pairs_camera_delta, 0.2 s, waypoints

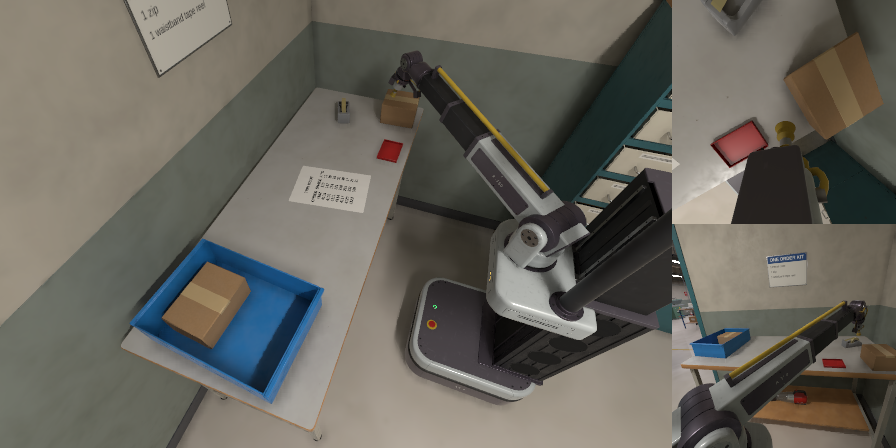R 246 -558 1397, -20 27 94, 57 -75 34, 40. Camera 943, 0 -62 -79

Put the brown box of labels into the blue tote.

position x=+50 y=-45 z=+61 rotation rx=+0.5 ry=+2.0 rz=+2.6
